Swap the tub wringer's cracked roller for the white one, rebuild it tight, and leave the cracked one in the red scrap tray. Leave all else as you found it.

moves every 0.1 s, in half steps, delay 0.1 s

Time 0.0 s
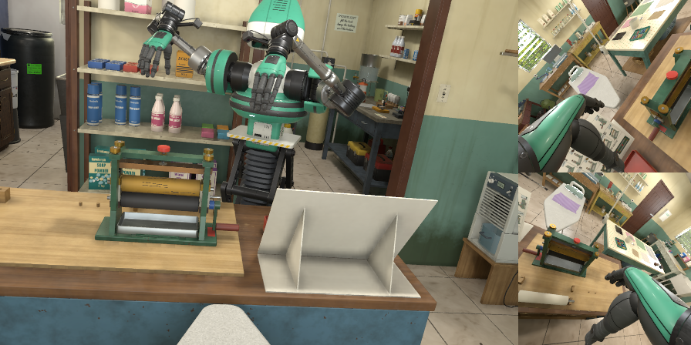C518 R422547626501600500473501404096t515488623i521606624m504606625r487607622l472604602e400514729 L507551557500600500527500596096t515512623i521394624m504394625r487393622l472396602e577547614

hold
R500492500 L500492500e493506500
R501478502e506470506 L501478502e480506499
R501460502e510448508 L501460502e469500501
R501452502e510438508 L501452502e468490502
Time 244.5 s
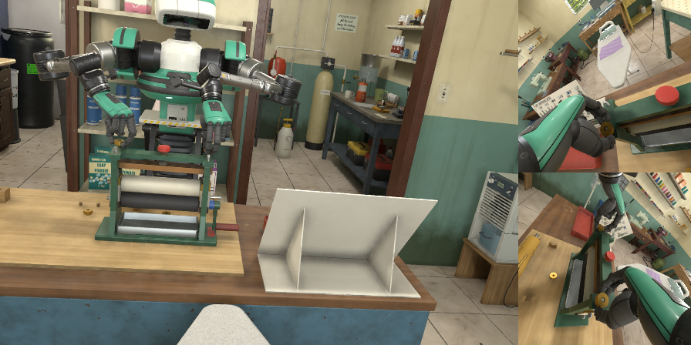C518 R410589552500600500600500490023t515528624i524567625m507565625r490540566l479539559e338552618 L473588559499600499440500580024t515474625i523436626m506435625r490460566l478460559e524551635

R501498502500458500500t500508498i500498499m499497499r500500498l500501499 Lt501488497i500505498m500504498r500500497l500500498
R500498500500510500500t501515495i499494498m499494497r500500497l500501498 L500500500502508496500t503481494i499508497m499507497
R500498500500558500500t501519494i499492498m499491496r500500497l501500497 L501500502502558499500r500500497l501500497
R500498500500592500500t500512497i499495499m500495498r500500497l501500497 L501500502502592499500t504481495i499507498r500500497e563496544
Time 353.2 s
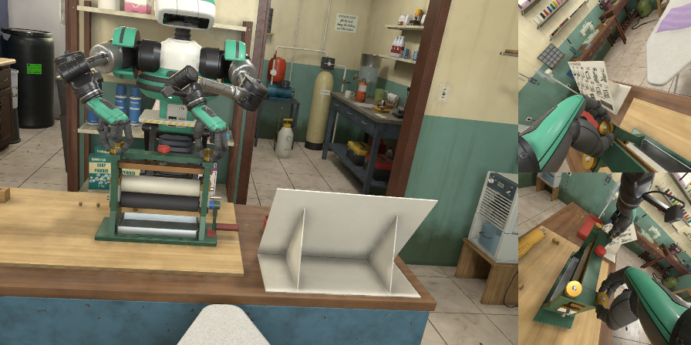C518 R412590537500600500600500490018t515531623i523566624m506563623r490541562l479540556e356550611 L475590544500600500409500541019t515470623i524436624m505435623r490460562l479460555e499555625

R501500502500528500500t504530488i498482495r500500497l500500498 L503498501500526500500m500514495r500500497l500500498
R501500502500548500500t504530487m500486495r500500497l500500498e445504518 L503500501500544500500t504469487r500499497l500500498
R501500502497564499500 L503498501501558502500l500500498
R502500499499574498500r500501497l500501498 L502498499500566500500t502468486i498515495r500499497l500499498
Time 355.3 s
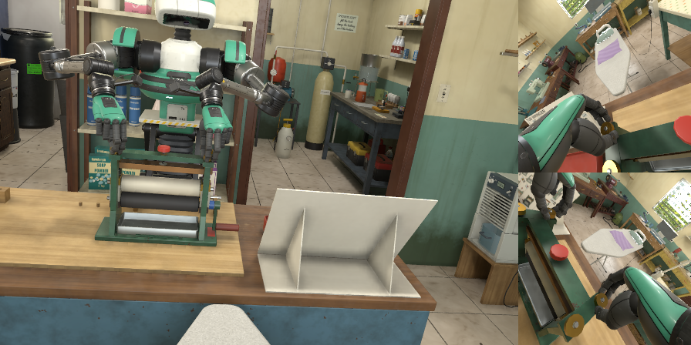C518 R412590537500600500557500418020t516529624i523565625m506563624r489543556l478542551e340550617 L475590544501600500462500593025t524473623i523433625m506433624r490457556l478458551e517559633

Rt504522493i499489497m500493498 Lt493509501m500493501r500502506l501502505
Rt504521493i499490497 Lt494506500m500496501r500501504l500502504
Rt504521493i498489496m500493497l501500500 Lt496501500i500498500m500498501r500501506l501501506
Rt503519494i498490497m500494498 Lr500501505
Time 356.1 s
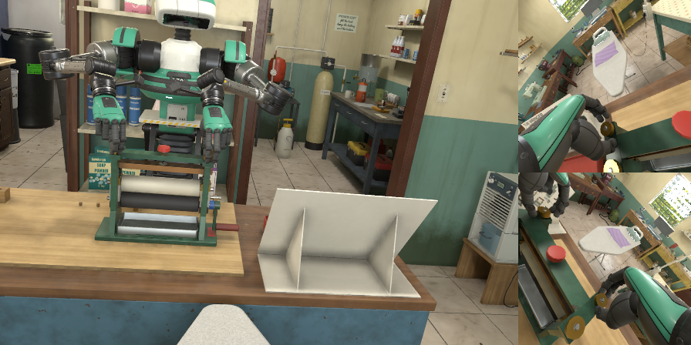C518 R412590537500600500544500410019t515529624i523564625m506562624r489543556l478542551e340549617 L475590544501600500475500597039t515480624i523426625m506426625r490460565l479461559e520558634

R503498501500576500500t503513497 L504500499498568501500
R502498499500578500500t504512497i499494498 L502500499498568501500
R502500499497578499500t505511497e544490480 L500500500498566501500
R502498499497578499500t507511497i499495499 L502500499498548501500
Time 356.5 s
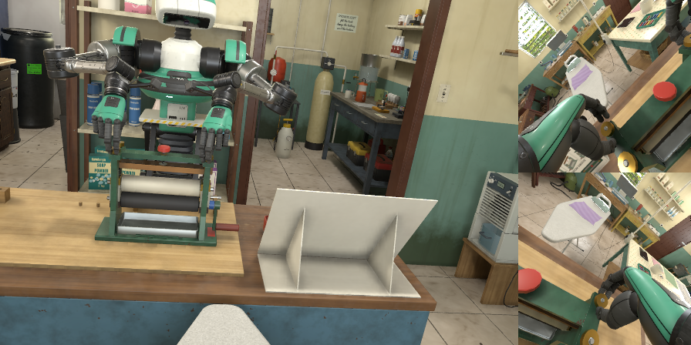C518 R412590537500600500493500400019t512529624i523563625m506563625r489543556l478542551e346547614 L475590544500600500521500598039t515480624i523426625m506426625r490460566l479461560e525559637

R502498499500578500500t507509498i499497499m500497499
R502498499500580500500t504504500i500499500m500499500
R503498498500576500500t502500500i500500499m500501500
R506498498498536501500t502499500i500501500m500502500
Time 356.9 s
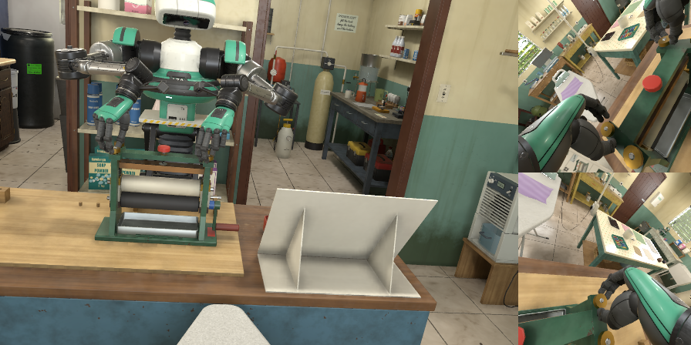C518 R412590537501600500440501420021t511527624i523564625m506563625r489543556l478542551e358547610 L475590544500600499531501595039t515480624i523426625m506426625r490460566l479461560e525559638

R503500498499484503500t502499500i500502500m500503500
R500500500501438502500t501498500i500502500m500502500e443494512
R497500502501412502500t501496500i500504500m500505500r500500501
R495500503501400502500t502494500i500506500m500508500r500499502l500500503
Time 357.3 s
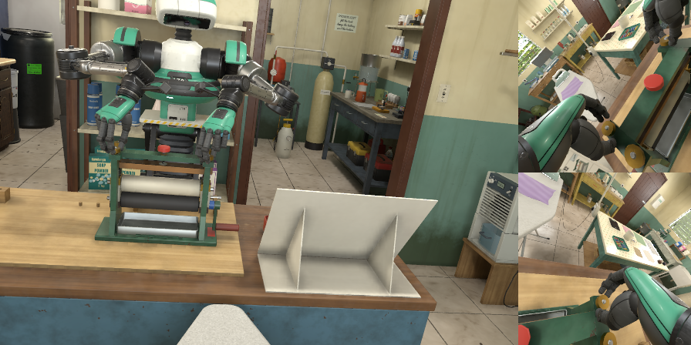C518 R413590537500600500471500404027t512525624i524567625m506567625r489543556l478542551e352546612 L476590543500600499530501595039t515480624i523426625m506426625r490460566l479461560e525559638

R497500502500396500500m500506500r500498506l501498505
R500500500502396499500t502498500r500499503l501497506
R499500498500396500500i500502500r500499505
R499500498500398500500r500499505l500500502
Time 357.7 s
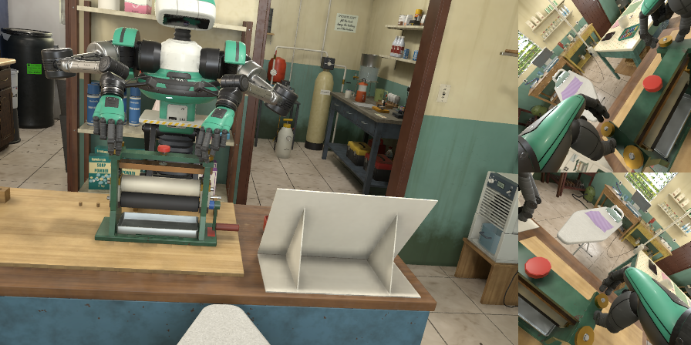C518 R413590537499600501541501409037t514521624i524572625m506573625r490541561l479539557e341549616 L475590543500600499530501595039t515480624i523426625m506426625r490460566l479461560e525559638

R497500499500398500500r501498503l500500502
R500500500502398499500r500500502
R500500500502398499500t500501500m500499500r500500501
R500502500502408499500t500504500i500496500m500496500e567494474
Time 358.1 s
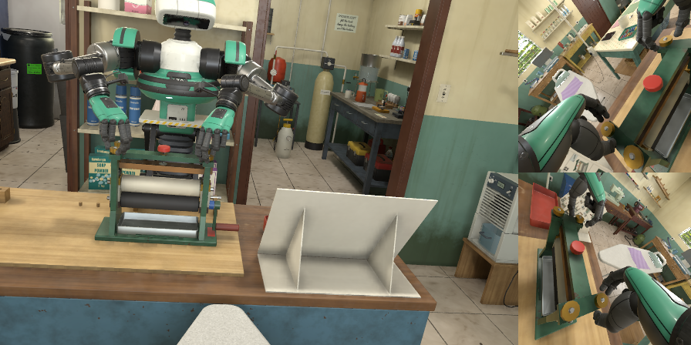C518 R412590537499600500590501456037t515521624i524573625m506573625r490540565l478539559e346551615 L475590543500600499530501595039t515480624i523426625m506426625r490460566l479461560e525559638

R501500502500424500500
R501498502500454500500
R501500502500480500500t501506499m500497499
Rt500499500i500501500m500499500
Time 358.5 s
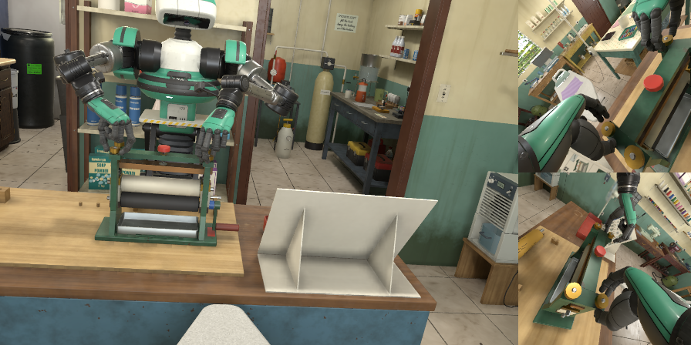C518 R413590537500600500600500491028t515526624i523569625m506569625r490540566l478539559e356549611 L476590543500600499530501595039t515480624i523426625m506426625r490460566l479461560e525559638

Rt500504500i500499500m500498500
Rt501513497i499493499m500494498r500500498l501500498 L498498501
Rt503526491i499487497m499487495r500500497
Rt504532486i498484495m499485493r500500497l501500497
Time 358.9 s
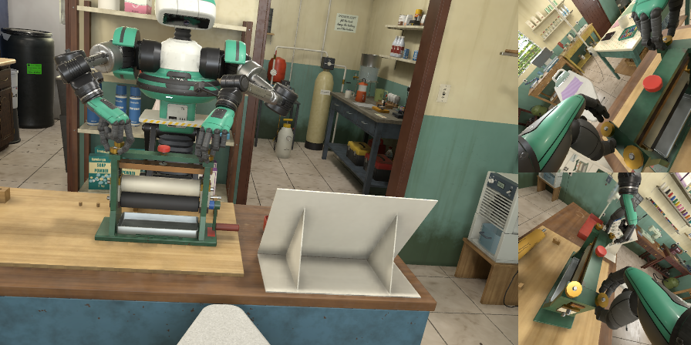C518 R412590537500600500600500491019t515530623i523565624m506564624r490540563l479539557e356549611 L475590543500600499531501595039t515480624i523426625m506426625r490460566l479461560e525559638

Rm499486494r500500497
R503498501500512500500t504531487i498485495m500485494r500500497l501500498
R503498501500530500500r500500497l500501498
R502498499500550500500i498485495r500500497l500500498
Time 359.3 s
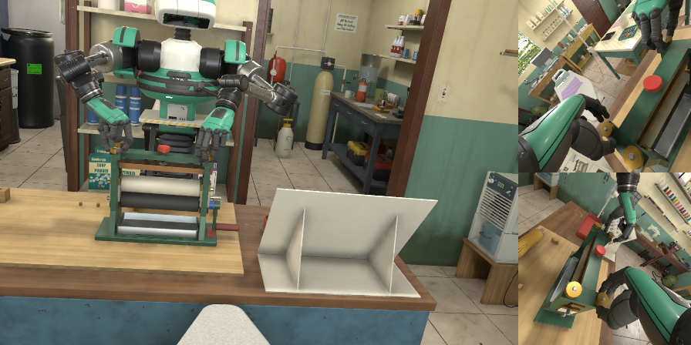C518 R412590537500600500599500483018t513531623i524564624m506564624r490540560l479540555e353550612 L475590543500600499530501595039t515480624i523426625m506426625r490460566l479461560e525559638

R502498499499566498500t507532486r500501497l500500498
R502498499499574498500
R501498497497576499500t510532486i498488496m498484493r500501498l500501498e453486517
R498498494499572498500
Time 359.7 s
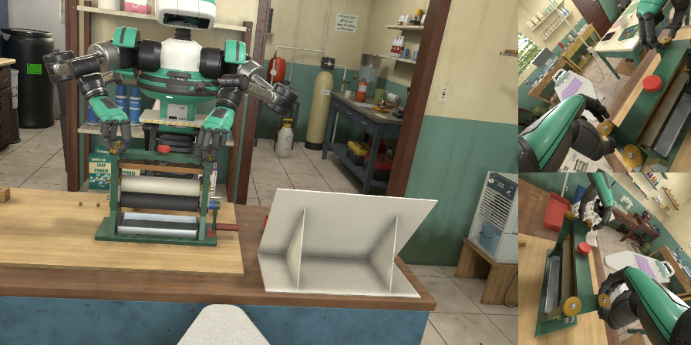C518 R413590538500600500581501441017t509531623i524562624m507565625r490541557l479540552e343550616 L475589544500600499530501595039t515480624i523426625m506426625r490460566l479461560e525559638

R498498494499566498500
R498496494499546498500t514531486r499502499l500501499
Rt516530487
R497496492498508501500
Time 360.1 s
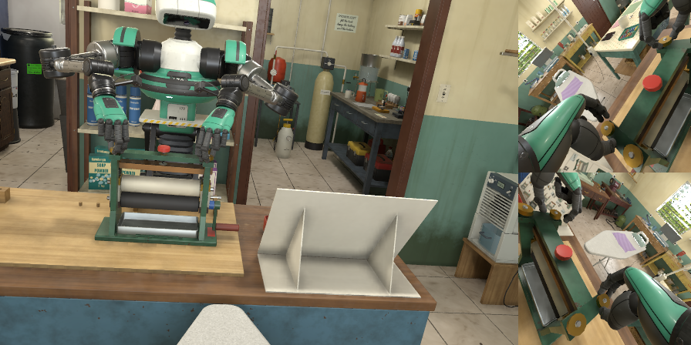C518 R413590538500600500559500419016t507532622i525561624m505564624r490542556l478541551e340548617 L476590544500600499530501595039t515480624i523426625m506426625r490460566l479461560e525559638

Rt517529488i497491497
Rt517528488m500485494
R499500498500500500500t518528488
hold
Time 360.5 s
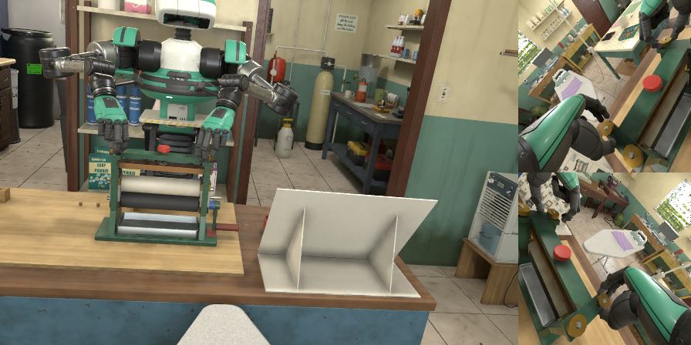C518 R413590538500600500559500419017t511531623i524561624m505565625r490543556l478542551e340548617 L475590544500600499530501595039t515480624i523426625m506426625r490460566l479461560e525559638

hold
hold
R500500500500500500500
hold
Rt516528488
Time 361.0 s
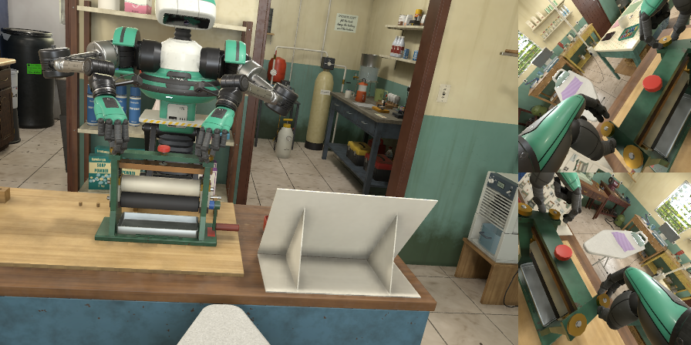C518 R413590538500600500560500420017t511531623i524561624m505565625r490543556l478542551e339549617 L475590544500600499530501595039t515480624i523426625m506426625r490460566l479461560e525559638

hold
R500500500500500500500
hold
hold
hold
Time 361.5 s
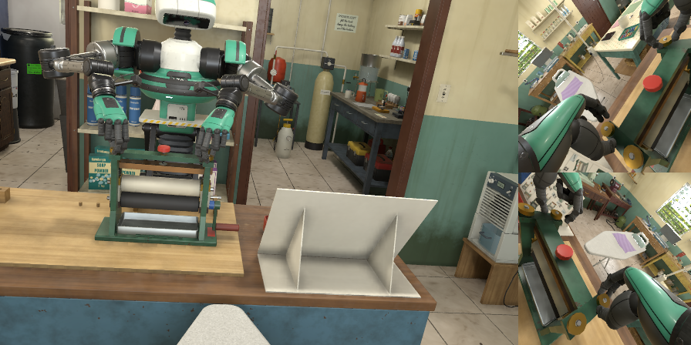C518 R413590538500600500561500421018t513531623i524562624m505566625r490543556l478542551e339549617 L475590543500600499530501595039t515480624i523426625m506426625r490460566l479461560e525559638

Rt514526489m501486493
Rt507512497i498496499m500493498
Rt500499500i500501500m499500500
Rt500499500m499501500
R500500500t501499500i500502500m500501500
Rt501499500i500502500m500502500
Rt501497500i500504500m500503500
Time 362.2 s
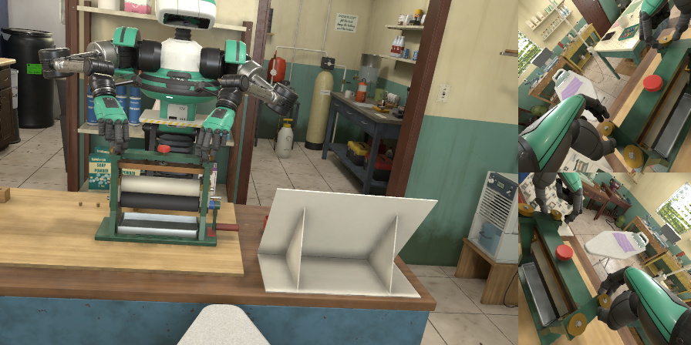C518 R413590538500600500560500420022t512528624i525564624m504567625r490543556l478542551e339549617 L476590544500600499530501595039t515480624i523426625m506426625r490460566l479461560e525559638

Rt502493500i500507500m501505500r500500503l501499504
Rt502495501i499507501m501503500r500499504l500499503
Ri499503501m501501500r500498507l501498506
Rt501498500i499502500m501501500r500499504l500500503 Lt500501500i501499500m500499500
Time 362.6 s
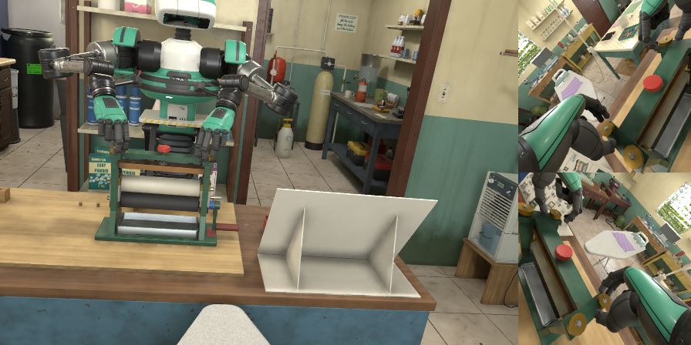C518 R413590538500600500560500420034t514522624i524571625m505572625r490541561l478540555e339549617 L475590543500600499530501595039t515480624i523426625m506426625r490460566l479461560e525559638

R499494498500502500500t501494500i500506500m501506500r500501503l500500503 L500488500t500504500i501496500m500497500
R497486492500506500500i500506500r500500502l500500502 L500474500502500499500t500501500i500499500m500499500
R497478492500506500500r500500502 L499454506t500506500i500494500m500494500
R498474497m500501500 L498440511t500510500i500491500m500490500
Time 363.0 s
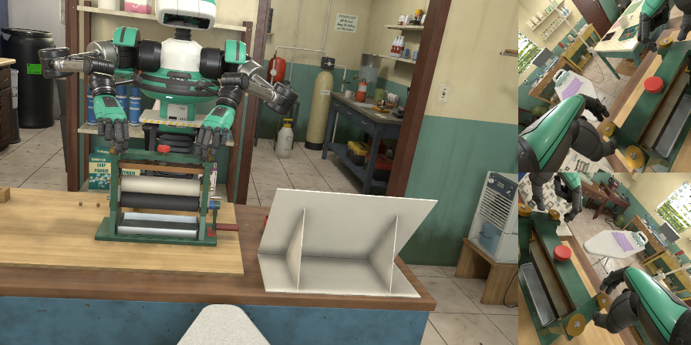C518 R413588537500600500558500419044t515517624i524577625m506577625r490541564l478540558e340548617 L476586543500600500530500595043t515482624i524424625m506424626r490460566l479461560e525557637

R498468501r500499501l501500501 L492448539500492500500
R501462502t500499500i500501500m500501500 L487470574500482500500
R508462504500496500500r500499501 L483492603500476500500
R514464507500492500500 L482502613501474502500
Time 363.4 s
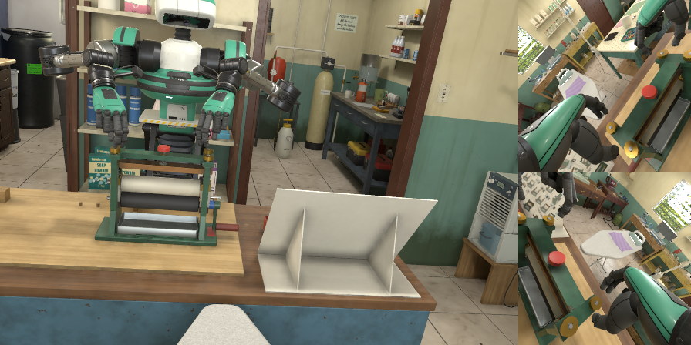C518 R413581537500600500558500419047t515516624i524578625m506578625r490540566l479540559e341545616 L473578556500600499521501598062t515492624i524415625m506414625r490460566l479461560e531556642

R524470510498480501500l500499500 L481506614501474502500e540504541
R533482514500470500500 L478508614503474501500e532500534
R537494516501464502500 L477510612502474499500
R540498516501462502500 L476516611503474501500i500499500
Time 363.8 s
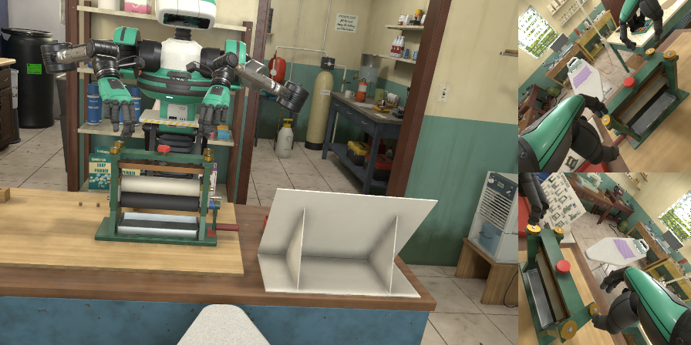C518 R419577539500600500572500430047t515516624i524578625m506578625r490540566l478539559e344545615 L469579578500600499503501600062t515492624i524415625m506414625r490460566l479461560e538557649

R543498517500460500500 L472530606503476501500t500505500i500494500m500495500
R544500519500462500500 L468548596500478500500
R542498520500462500500 L462570579497484499500
R543498517500462500500 L457584561494492499500
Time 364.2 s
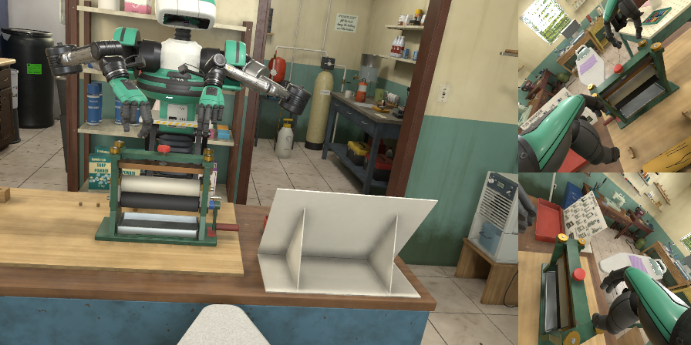C518 R426577543500600500586500449047t515516624i524578625m506578625r490540566l478539559e350546612 L464586595500600498489502599071t515496624i524410626m506410626r490460566l479461560e538562651

R540500516500462500500e537496490 L456596542494498499500e482542502
R539502515500464500500 L458600531494500499500
R536502514500468500500 L459598525493502500500
R534508511502470499500 L461592524493502500500
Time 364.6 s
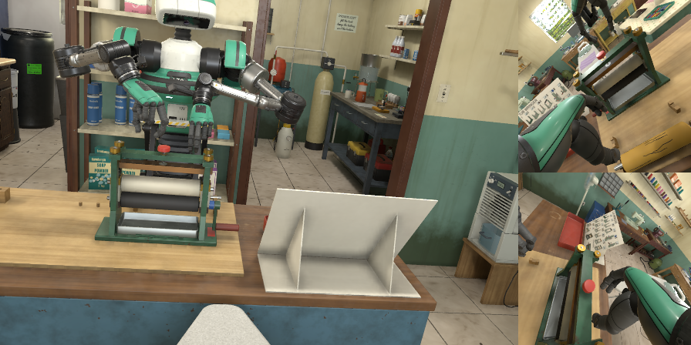C518 R434577546500600500596500473047t515516624i524578625m506578625r490540566l478539559e357545611 L455605603501600493487507599073t515497624i524409625m506409625r490460566l479461560e534571652

R528508510500472500500 L466582521493500500500
R526508509500474500500 L469572518494500499500e476536500
R523510509500478500500 L474564515494500499500e478528500
R519510507500480500500 L479552512
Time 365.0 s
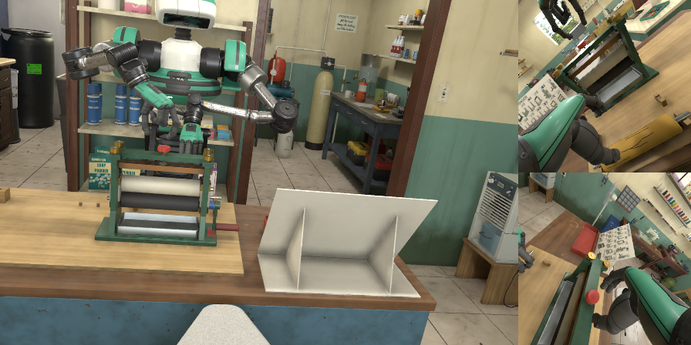C518 R441579548500600500600500493047t515516624i524578625m506578625r490540566l478539559e365546609 L448622607502599488488512599073t515497624i524409625m506409625r490460566l479461560e529579652

R515506504500484500500 L484540508497500499500
R512506504500486500500 L487532509497500499500
R509504503 L490520507
L497508502498500501500
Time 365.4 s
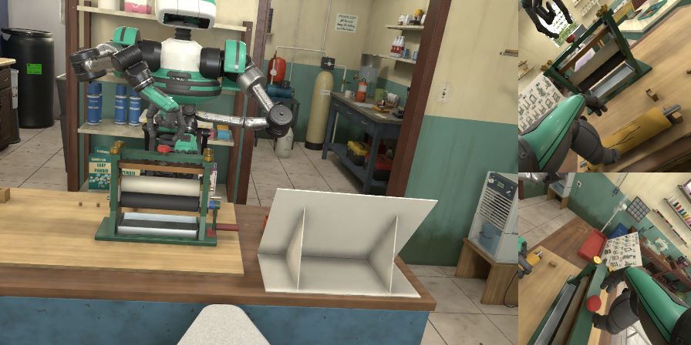C518 R443580549500600500600500503047t515516624i524578625m506578625r490540566l478539559e369546609 L445629609502599487488514598073t515497624i524409625m506409625r490460566l479461560e526582653

hold
hold
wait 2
Lt500503500i499497500m500498500r500501502
Lt500508500i498492500m499494500r499501519l501503508
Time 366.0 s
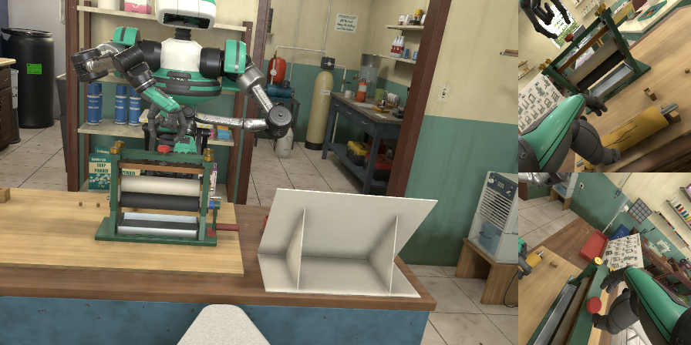C518 R443580549500600500600500503047t515516624i524578625m506578625r490540566l478539559e369546609 L445630609502599486488514598073t515497624i524409625m506409625r490460566l479461560e526582653

Lt500512500i498491500m498489500r497482545l500497531
Lt500512499i498492500m498487500r497448551l496469546
Li499493499r498436532l492438533
Lr500458509l491443510
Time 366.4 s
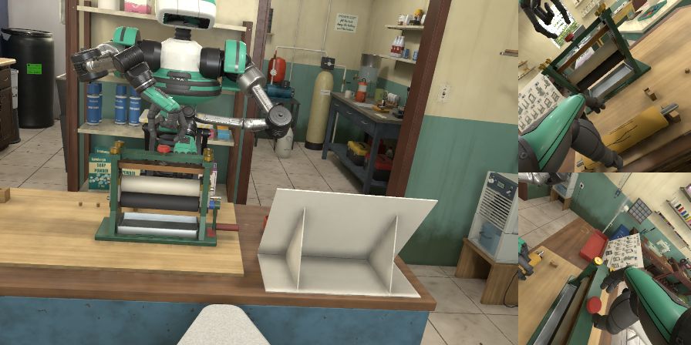C518 R443580549500600500600500503047t515516624i524578625m506578625r490540566l478539559e369546609 L445630609502599486488514598096t515510624i521397625m504396626r487427621l476444604e526582653

Lr501482498l498469495
Lr500492498l500488494
R500500500 L500502500t500492502i500504501m500503500r500501499l501504502
R500504500 L502512499t500486502i500509501m500509500r500509500l501507503
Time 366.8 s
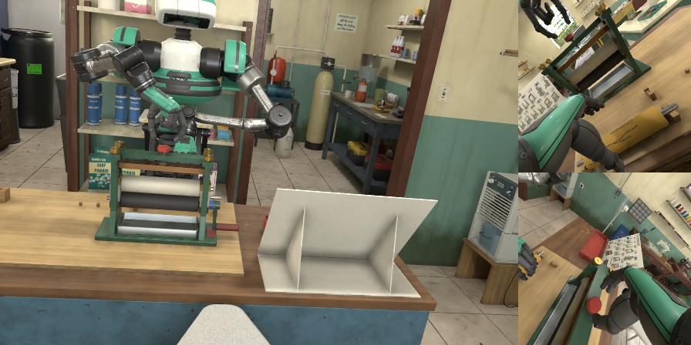C518 R443580549500600500600500503047t515516624i524578625m506578625r490540566l478539559e369546609 L445630609502599486488514598096t515510624i521398625m504395626r488396621l472398604e526582653

R500510500 L503520498t500485501i500510500m500511500r500512500
R498514501 L503524498t500490500m500511500r500512500l500507503
R497514499 L502524496t500492500i500503498m500512500r500511500l500509502
R497514499 L502526496t500497500i500506499m500511500r500505500
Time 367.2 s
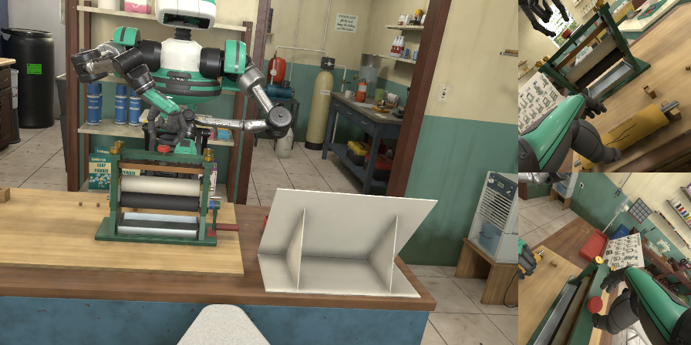C518 R443582549500600500600500503047t515516624i524578625m506578625r490540566l478539559e369547609 L446633608502599486488514598072t515495625i521409626m504407626r488410622l472408608e526583655

R499512498m500499500 L502524499t500497500i500504500m500505500r500504500
R500512500i500499500 L502524499i500504500m500503500e500502500
R500512500 L500524500t500498500i500504500e499502498
R500512500 L500526500t500501500i500501500
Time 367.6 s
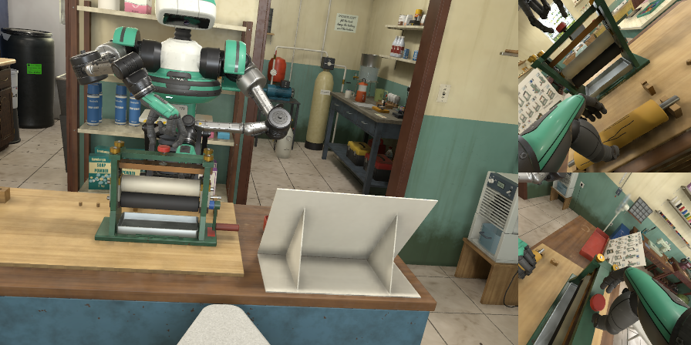C518 R443585548500600500600500503046t515516624i524577625m506578625r490540566l478539559e369549609 L446639608502599486488514598061t515491625i521415626m504416626r488416622l473414609e526584655

R500510500 L500526500t500489499i500506500m500504499
R500508500 L500526500t500499500i500501500m500500499
R498506501 L498524501m500499500
R498506501 L501524502t500504500
